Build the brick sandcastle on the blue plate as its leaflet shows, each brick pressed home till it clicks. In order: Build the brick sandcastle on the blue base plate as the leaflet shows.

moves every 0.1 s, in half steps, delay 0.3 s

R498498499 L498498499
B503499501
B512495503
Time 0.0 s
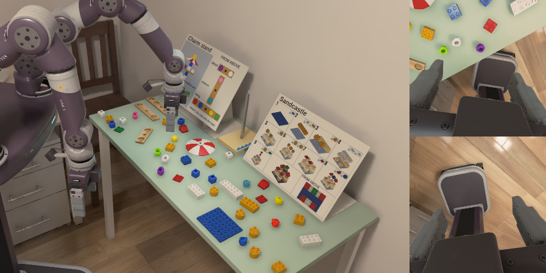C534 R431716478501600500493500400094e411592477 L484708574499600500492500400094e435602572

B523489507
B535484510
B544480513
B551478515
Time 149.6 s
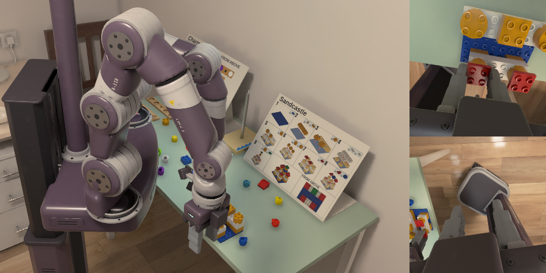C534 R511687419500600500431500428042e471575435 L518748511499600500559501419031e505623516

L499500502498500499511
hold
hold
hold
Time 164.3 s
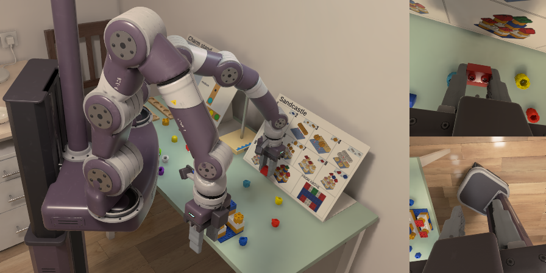C534 R511687419500600500431500428042e472575435 L572748561500600500567500425031e524642551

L436468444500566500500e466444469
L429474439501568503500e461454465
Re503500497 L426476440501568503500e463454465
L426476440499568502500
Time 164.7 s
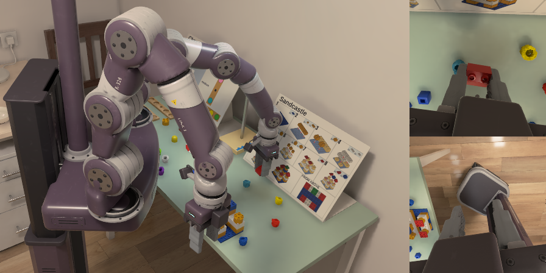C534 R511687419500600500431500428042e472575435 L565743555501600500540500408031e520634548

L426476440499568502500
L427476438499568502500
L427476438499568502500
L426482440501568503500
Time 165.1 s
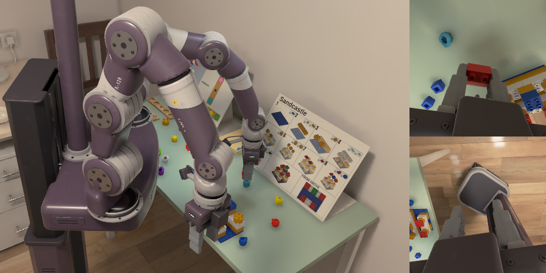C534 R511687419500600500431500428042e472574434 L549738542501600500491500400031e512623540

L426490440501568503500
L443512452499562502500
L470542475499554502500
L490548493497536501500
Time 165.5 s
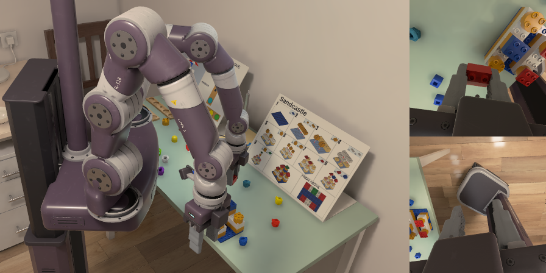C534 R511687419500600500431500428042e472574434 L536734530501600501449501414031e503615532

L496526498498516499500
hold
hold
hold
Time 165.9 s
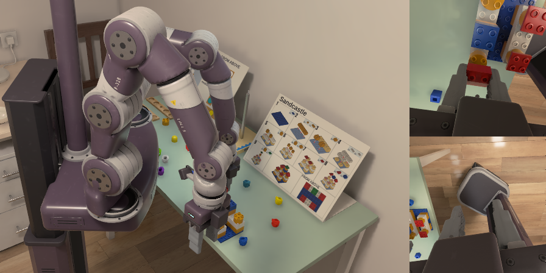C534 R511687419500600500431500428042e472574434 L528741524500600500420500440031e504618528

L498510499499500502500
L500522500
L500522500
L500518500500500500500
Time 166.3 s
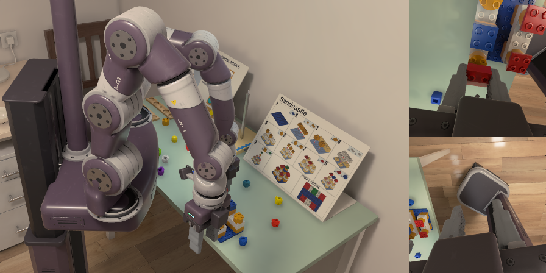C534 R511687419500600500431500428042e472574434 L528741523500600500419500441031e504618528

L497514501
L497510501
hold
hold
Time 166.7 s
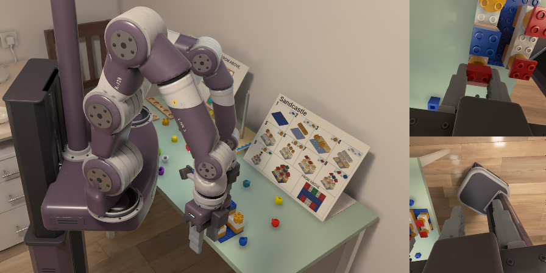C534 R511687419500600500431500428042e472574434 L528745523499600500419499441031e506622527

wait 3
L499500502
hold
hold
L497506501
L497510501
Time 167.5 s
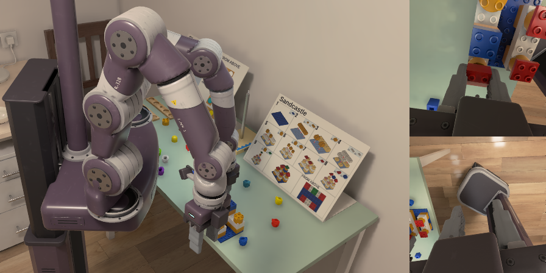C534 R511687419500600500431500428042e472574434 L528747523499600500419499441031e507624527

L497512501
L496514500
hold
hold
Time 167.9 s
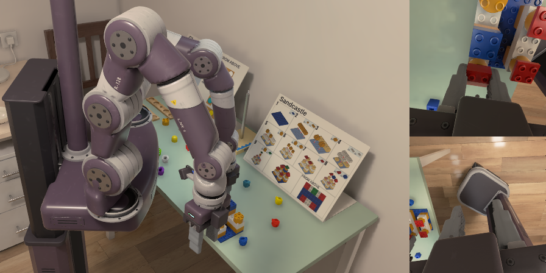C534 R511687419500600500431500428042e472574434 L528748523499600500419499441031e507624527

L497506501
L497504501
L497502501
L497502501500500500511
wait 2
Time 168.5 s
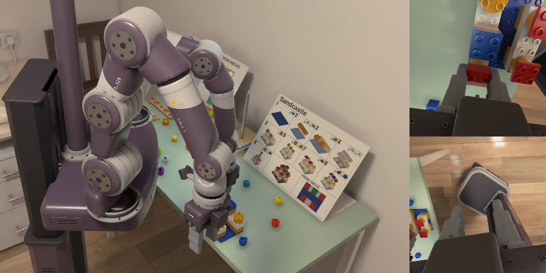C534 R511687419500600500431500428042e472574434 L528748523499600500419499441031e507625527

L500498500
hold
hold
hold
L499460502
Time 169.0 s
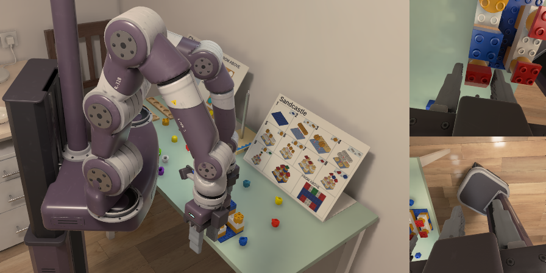C534 R511687419500600500431500428042e472574434 L528748523499600500419499441042e507625527

L499426506
L491422533
L481438566500502500500
L474468596501504503500
L472496615e482494569
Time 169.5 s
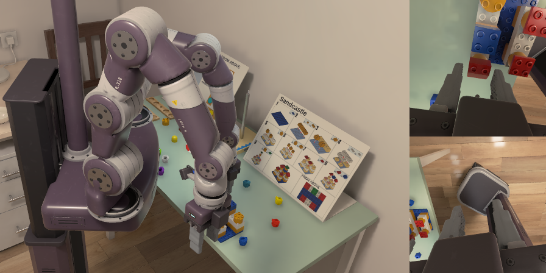C534 R511687419500600500431500428042e472574434 L529741524500600500419499441042e504618528

L467510624502502501500e485506575
L466512623e485510575
Re500498500 L466512623504502500500e484514574
L467512624504504502500
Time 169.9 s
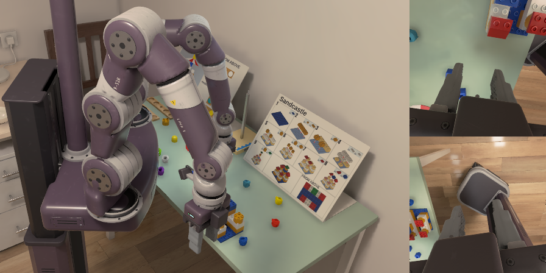C534 R511687419500600500431500428042e472575435 L524733542499600499418499443042e498611540

L466512623
L465514625504502500500
L465512625504502500500
L466512623504502502500
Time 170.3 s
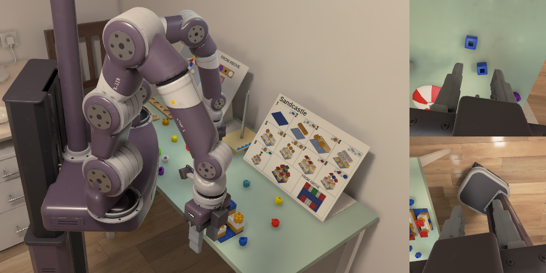C534 R511686419500600500431500428042e472575435 L518736568500600498417499444042e495614557

L466512623504502502500
L466512621504504502500
L466512621
L466512623504502500500
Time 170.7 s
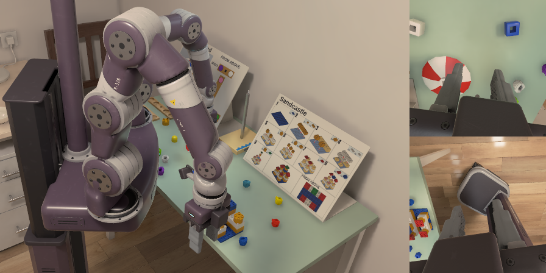C534 R511686419500600500431500428042e472575435 L511739594500600498416499446042e490619573

L466512621504502500500
L465512620502502501500
L467514615502502501500
L469518605
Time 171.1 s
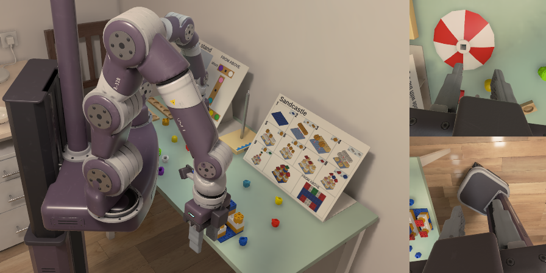C534 R511686419500600500431500428042e472575435 L505742616500600498415499447042e485627587

L478532576504502500500
L486540544
L493528519
hold
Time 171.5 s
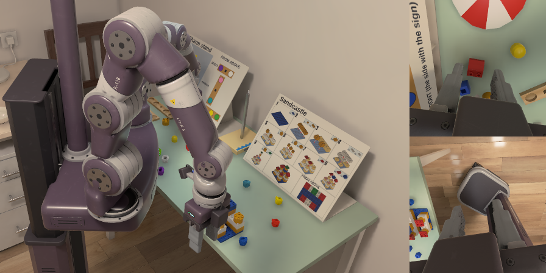C534 R511686420500600500431500428042e472575435 L498746644500600498414499449042e480639600

hold
hold
hold
hold
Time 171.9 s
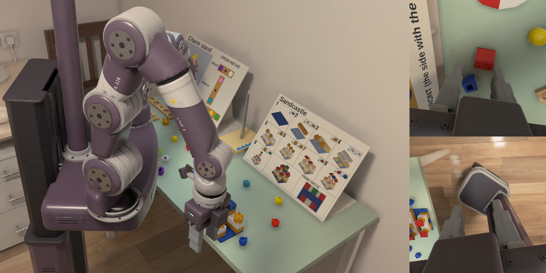C534 R511686420500600500431500428042e472575435 L497752650500600499414500449042e479647603

L501498498
hold
L501496498
hold
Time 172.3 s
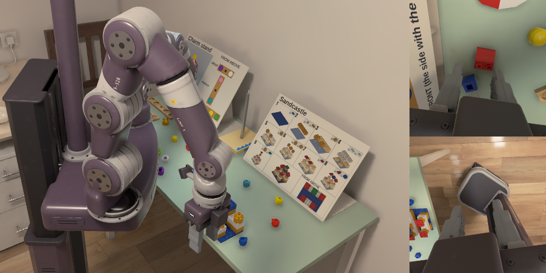C534 R511686420500600500431500428042e472575435 L497752650500600500414500449042e479647603

hold
hold
L492504488
L487512476500498500500
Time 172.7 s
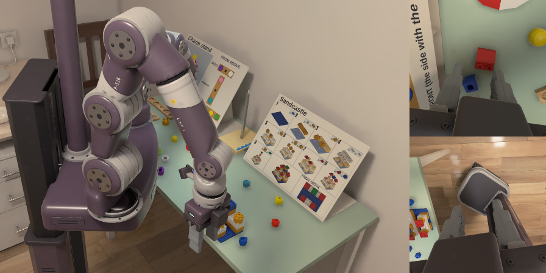C534 R511686419500600500431500428042e472575435 L497752650500600500414500449042e479647602

L489522482
L495530491
L499536497
Re500498500 L501538498e498542499
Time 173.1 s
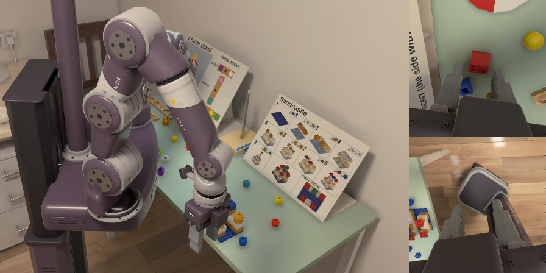C534 R511686420500600500431500428042e472575435 L496753648500600500414500449042e479646602

L498532499
L499522497
L499510497
hold
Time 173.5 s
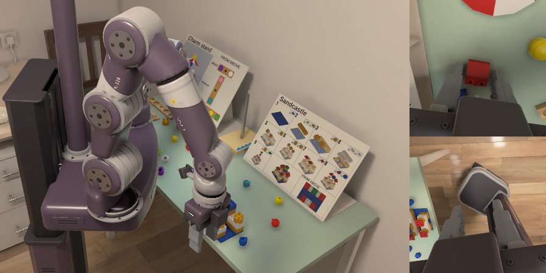C534 R511686420500600500431500428042e472575435 L495762647500600500414500449042e479654602

hold
L498496499500500500460
L498498499500500500460
L499498497500500500469
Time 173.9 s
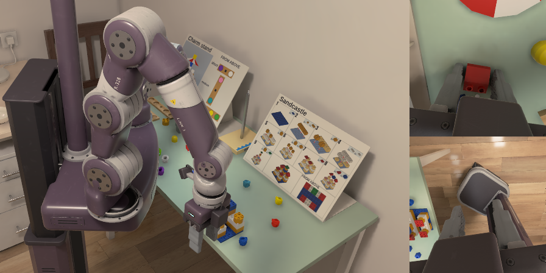C534 R511686419500600500431500428042e472575435 L495764647500600500414500449042e479657602

hold
L501492498
L500470500
L498442499
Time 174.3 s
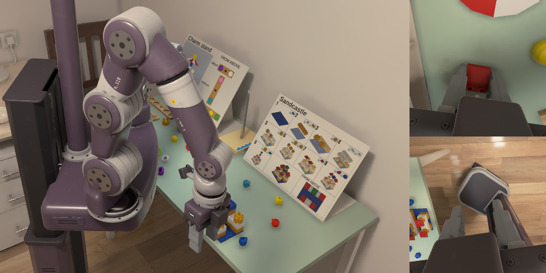C534 R511686419500600500431500428042e472575435 L495764647500600500414500449031e478657602

L499424497
L499422497
L499450497
L499482497
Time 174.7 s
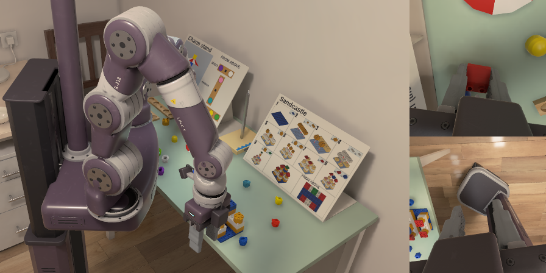C534 R511686420500600500431500428042e472575435 L495756647500600500414500449031e478651602

hold
L498498499
hold
hold
